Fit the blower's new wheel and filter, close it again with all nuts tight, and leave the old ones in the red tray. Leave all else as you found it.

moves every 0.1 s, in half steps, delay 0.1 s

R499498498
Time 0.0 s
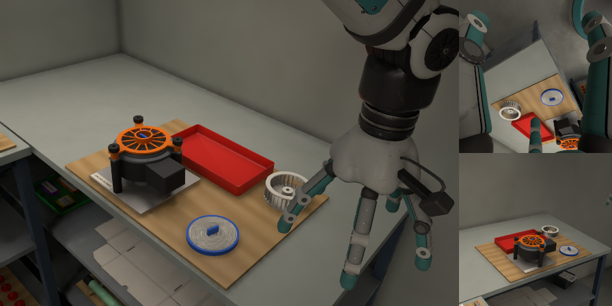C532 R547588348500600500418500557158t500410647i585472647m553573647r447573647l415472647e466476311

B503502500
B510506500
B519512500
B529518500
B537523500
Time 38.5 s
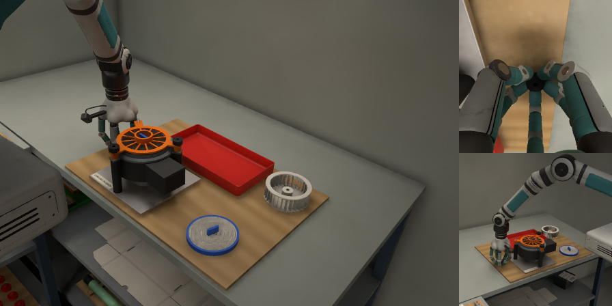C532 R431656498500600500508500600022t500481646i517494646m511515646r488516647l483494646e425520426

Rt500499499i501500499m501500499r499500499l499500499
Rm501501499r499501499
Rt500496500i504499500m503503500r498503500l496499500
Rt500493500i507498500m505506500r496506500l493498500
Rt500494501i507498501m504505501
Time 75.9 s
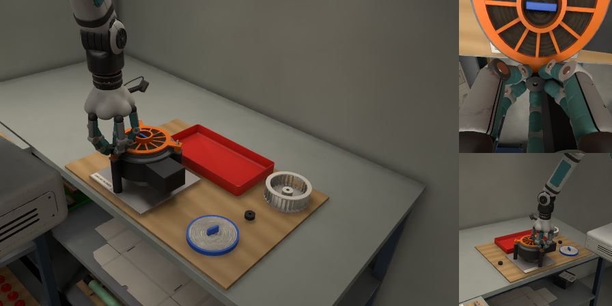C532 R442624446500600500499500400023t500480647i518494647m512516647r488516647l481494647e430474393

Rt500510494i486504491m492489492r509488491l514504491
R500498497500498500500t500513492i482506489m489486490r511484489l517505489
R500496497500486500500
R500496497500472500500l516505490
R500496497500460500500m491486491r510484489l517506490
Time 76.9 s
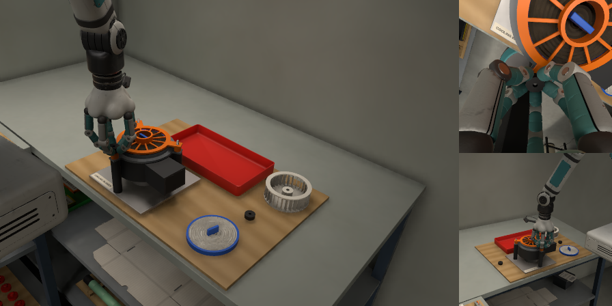C532 R442624446500600500553500415020t500482646i516495645m510514645r490515646l483495646e430475394

R500496497500412500500
R500496497500402500500
R500496497500398500500
R500496497500396500500
R500496497500396500500
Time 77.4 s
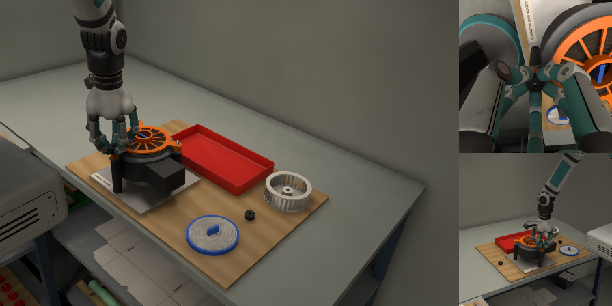C532 R442624446500600500599500486019t500482645i516495645m510514645r490515646l483495646e430475394

R502496496501396502500
R502496496501396502500
R502496496500398500500
R500496497500400500500
R500496497500430500500
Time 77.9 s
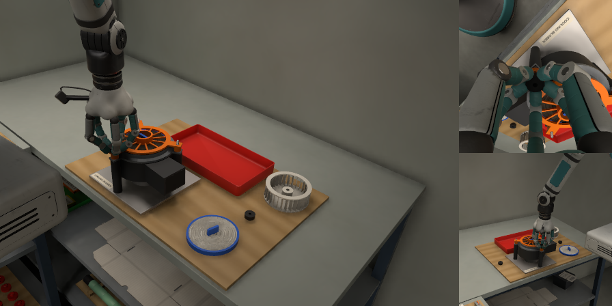C532 R441624446500600500568500573019t500482646i516495646m510514645r490515646l483494646e430475393

Rm491485490r510483489l518507489
hold
R503496498500500500500
hold
R500498497
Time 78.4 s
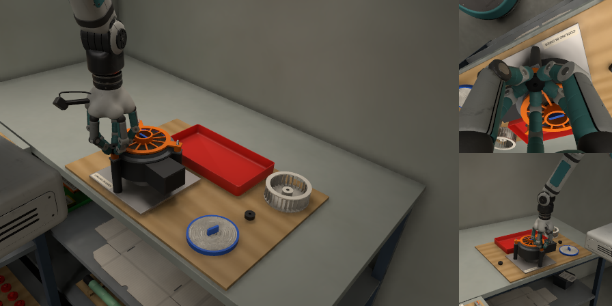C532 R441624446500600500551500586019t500482645i516495646m510514645r490515646l483495646e430475394

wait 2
Ri483507489r509482489
Rt500513493i484507490m491486491r509483490l517507490
Rt500506497i492503496m496493496r504492496l509503496
Rt500499500i499500500m500499500r501500500l501500500
Ri501500500m500501500r500501500l499500500
Rm500501500
Rt500500499i500500499m500501499r500500499l499500499
Rt500499499i501500499m501501499r499501499l499500499
Rt500497499i503499499m502502499r498503499l497499499
Rt500497500i503499500m502502500l497499500
Rr498502500
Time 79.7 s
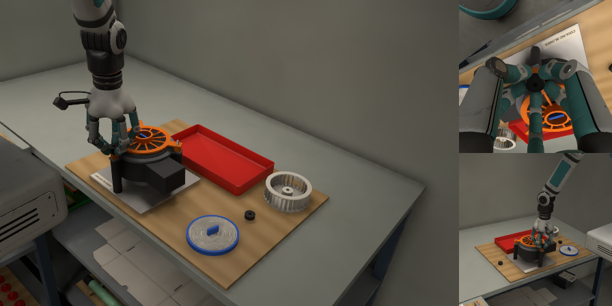C532 R441624446500600500551500586027t500478645i519493645m512517645r488518645l480494645e430475394

Rt500499501i503499501m502502501r499501501l498499501
R500498497500526500500t500499501r499501501
R500496497500566500500t500499501m501502501
R502496496502594499500l499500501
R502496496502604499500t500499500m501501501
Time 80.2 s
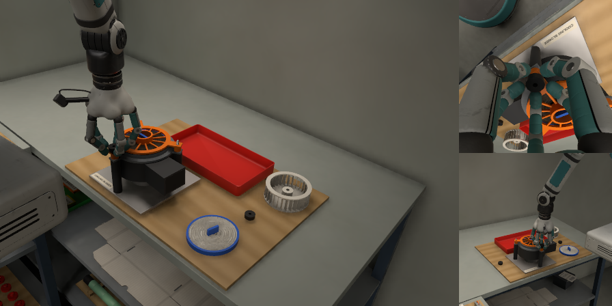C532 R442624446500600500575500566032t500476646i523492646m514519646r486520646l477493646e430474393

R500498497500606500500
R502498499501606502500i501500500
R500498497500606500500
R500498497500606500500
R500498497500606500500
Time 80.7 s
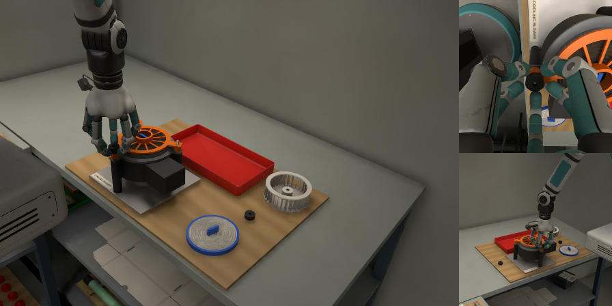C532 R442624446500600500598500483033t500475646i523492646m515520647r486520646l477493647e430474393

R500498497500606500500
R500498497502606499500
R500498497502606499500
R500496497500606500500
R500498497500590500500
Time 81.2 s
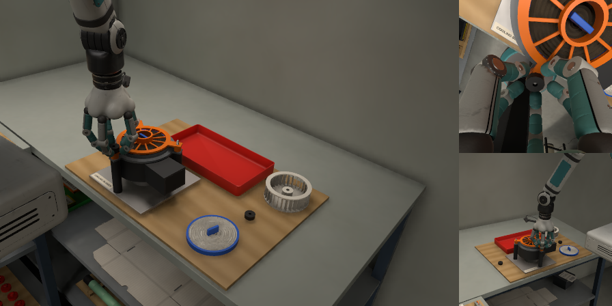C532 R442624446500600500539500408033t500475646i524492646m515520647r486520646l477493647e430474393

R500498497500548500500
R500498497500514500500
hold
hold
Rt500502500i498501500m498498500r501498500l503501499
Rt500504500i496501500m497496500r502497500l505502499
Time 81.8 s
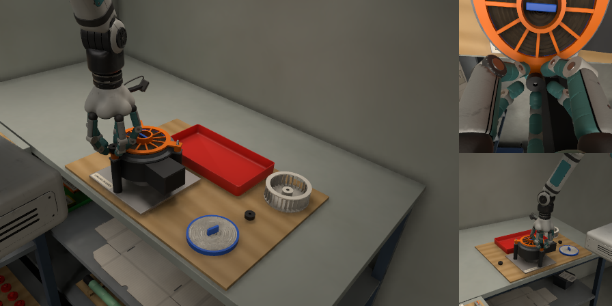C532 R442624446500600500499500400033t500475646i524492646m515520647r486520646l477493647e430474393

R500498497500498500500t500504500m497496500r502496500l505501500
R500498497500496500500t500504500i496501500m497496500r502496500l504501500
R500498497500484500500t500504500i496501500m497496500r502496500l504501500
R500498497500466500500t500504500i496501500r501498500l500500499
R500498497501434502500t500501500i499501500m498498499r502498499l503501499
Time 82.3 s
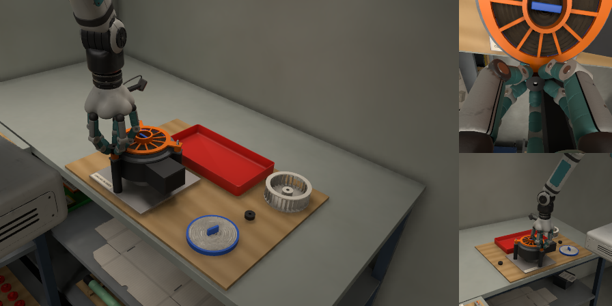C532 R442624446500600499512499401022t500481647i519494647m511515648r488515647l481494647e430474393

R500500497501408502500t500504497i493502496m495492495r506494495l509503495
R500500497500396500500t500508495i488504493m492488492r509489492l514505493
R500498497502394499500t500510494i485505491m491486490r511487491l516506491
R500498497500394500500
R500496497500394500500r511489492
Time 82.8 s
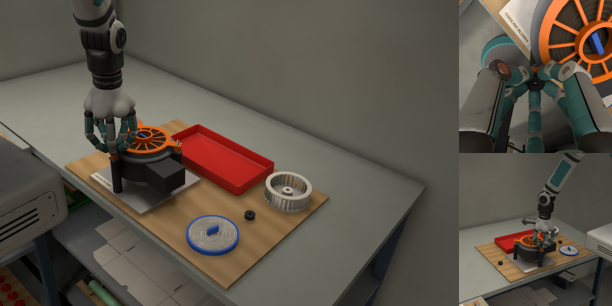C532 R442624446500600500582500442019t500482645i517494646m510514646r488514646l483494646e430474393

R500496497500392500500l515505492
R500496497501392502500
R500496497500394500500
R502496499500394500500
R500496497500394500500
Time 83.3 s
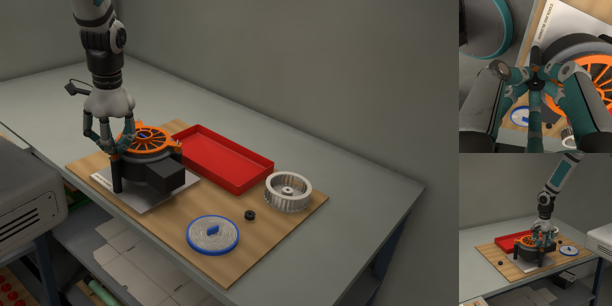C532 R442624446500600500589500546019t500482645i517494646m510514646r489514646l483495646e430474393

R500496497500394500500
R500496497500392500500
R500496497500392500500
R500496497500394500500
R500496497500394500500
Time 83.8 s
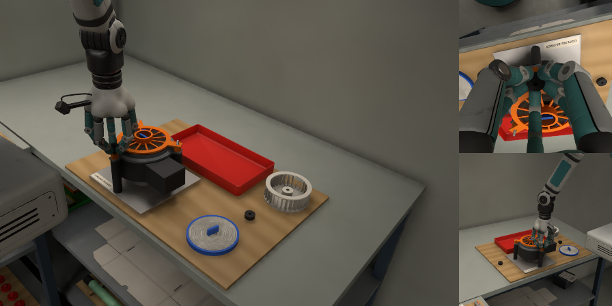C532 R442624446500600500519500598019t500482645i517494646m510514646r489514646l483495646e430474393

R500496497500394500500
R500496497500394500500
R500496497500394500500
R500496497500392500500
R500496497500392500500
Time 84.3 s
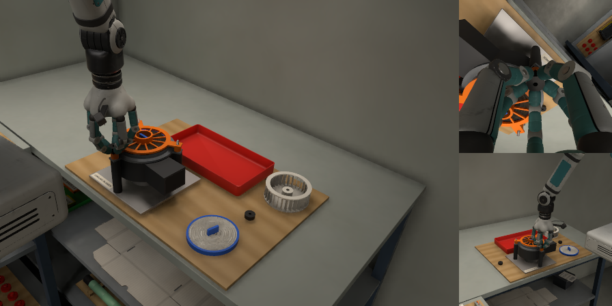C532 R442624446500600500428500570019t500482645i517494646m510514646r489514646l483495646e430474393

R500496497500394500500i486506491l515504491
R502496499500394500500
R502496499500394500500
R500496497500394500500
R500496497500394500500
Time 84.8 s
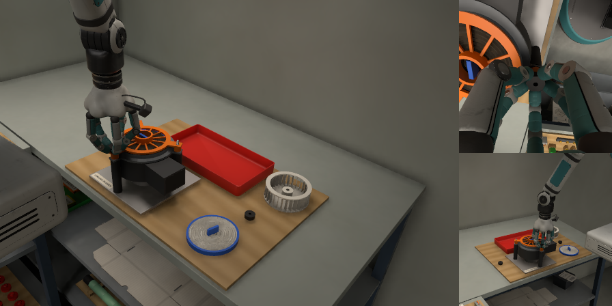C532 R442624446500600500405500468019t500482645i517494646m510514646r489514646l484494646e430474393

R500496497500392500500
R500496497500392500500
R500496497500414500500
R500496497500456500500
Rt500507496i488505493m492489493r510492494l512503494
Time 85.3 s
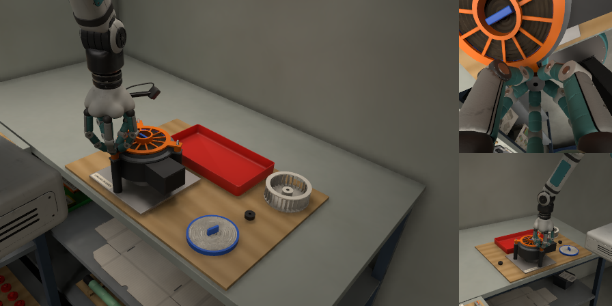C532 R442624446500600499455500411019t500482645i517494646m510514646r489514646l484494646e430474393

Rt500506497i491505494m494491494r509494495l510502495
hold
Rt500503498i494503497m496495497r505496497l506501497
Rt500501500i499500500m499499500r500499500l501500500
Rt500499500i500499500m499500500r499500500l499500500
Rm500500499
R502498496500520500500t500499499i500500499m500500499r500501499l500500499
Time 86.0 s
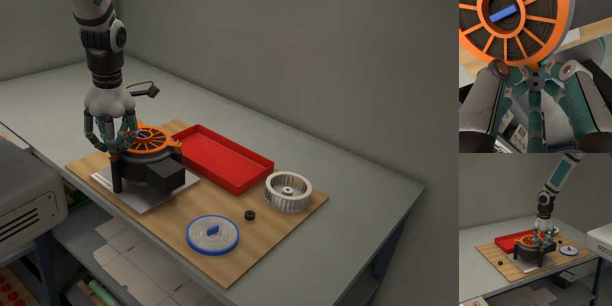C532 R442624446500600500456500410023t500481646i519493646m511515647r488515647l482494647e430474393

R500498497500562500500i501500499m501501499r500501499l499500499
R500498497502592499500t500497500i504499500m502503500r498503500l497498500
R500498497502602499500i503499500m502503500l497498499
R500498497501604502500l498499500
R500498497501604502500t500498500m502502500r499502500l498499500
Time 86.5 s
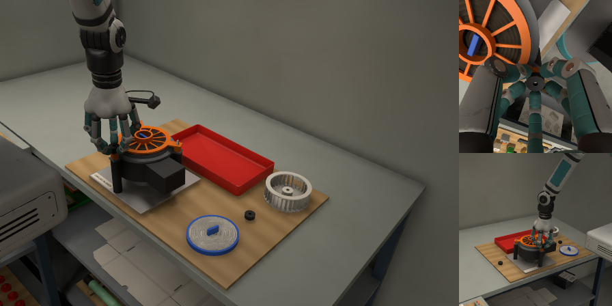C532 R442624446500600500409500458029t500478646i522492646m513518646r486518646l479493646e430474393

R500498497500604500500t500498501i501500501m501502500
R500498497500604500500l498500501
R500498497500604500500i501500501
R500498497500604500500i501500500
R500498497500604500500
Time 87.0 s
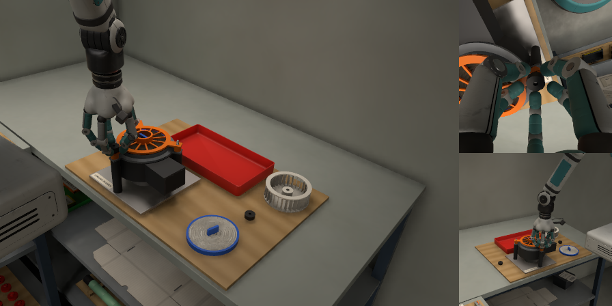C532 R442624446500600500414500551033t500476647i523492647m515520646r485520646l477493646e430474393

R500498497500604500500
R500498497500604500500
R500498497500604500500
R500498497500604500500
R500498497500604500500
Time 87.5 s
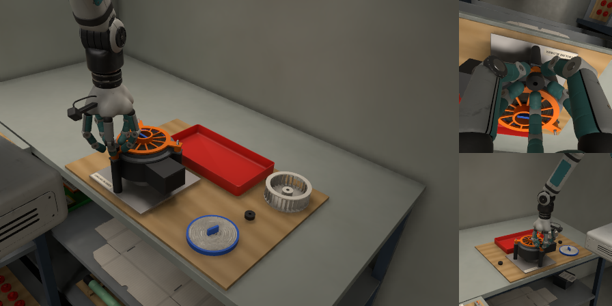C532 R442624446500600500504500600033t500476647i524492646m515520646r485520646l476493647e430474393

R502498496501604502500t500499500
R502498496501604502500
R500498497500604500500
R500498497500604500500
R500498497500604500500
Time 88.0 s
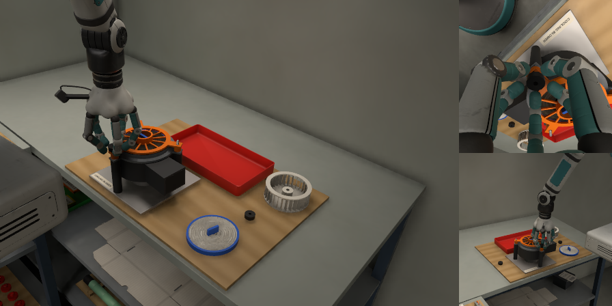C532 R442624446500600500579500561034t500475647i524492646m515520646r485520646l476493647e430474393

R500498497500604500500
R500498497500604500500
R500498497500604500500
R500498497502604499500
R500498497502604499500
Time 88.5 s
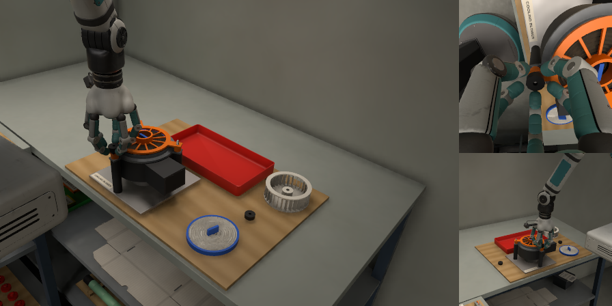C532 R442624446500600500591500459034t500475647i524492646m515520646r485520646l476493647e430474393

R500498497500604500500
R500498497500604500500
R500500497500604500500
R500498497500604500500
R502498499500582500500
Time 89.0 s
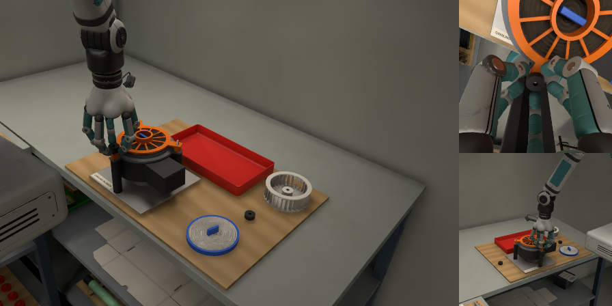C532 R442624445500600500527500404034t500475647i524492646m515520646r485520646l476493647e430474393

R500498497500540500500
hold
R500498497
hold
Rt500503500i497501500m498498500r502498500l503501500
Rt500505500i496502500m497496500r503497500l505501500
Rt500505500i496502500l505501500
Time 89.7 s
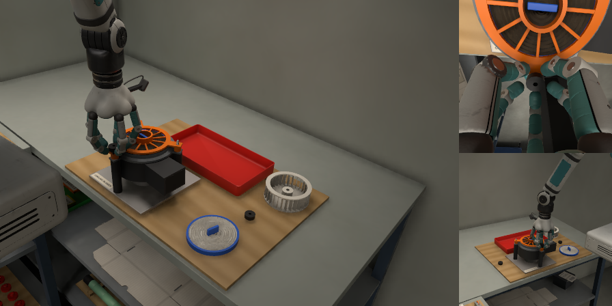C532 R442624446500600500500500400033t500475647i523492646m514520646r486519646l477493647e430474393

R500498497502498499500t500505500i495502500m497496500r502497500l505501500
R500498497502490499500t500505500i495501500m497496500r502496500l505502500
R500498497500476500500i496501500m499498500r502496500l501500499
R500498497500450500500t500503498i496501498m497496497r502497498l505502497
R500498497500420500500t500507495i490503494m494490493r506493494l511505493
